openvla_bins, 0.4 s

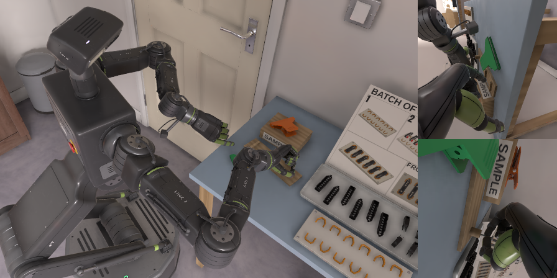R 288 103 1087, 81 54 24, 27 -70 66, 0, tips 18 37 106, 19 51 107, 7 44 69, -10 40 62, -21 39 56. L 47 -14 1163, 58 11 81, -61 -60 52, 59, tips 15 4 124, 15 -97 125, 7 -44 74, -10 -40 66, -22 -39 60. Base. Camera 892, 5 -68 -73

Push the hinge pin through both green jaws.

128 124 124 128 128 128 0 128 128 128 128 128 128 128 128 125 128 128 127 127 129 126 128 128 128 128 128 128 157 128 128 128 128 128 128 128 128 128 128 128 128 128 128 128 128 128 128
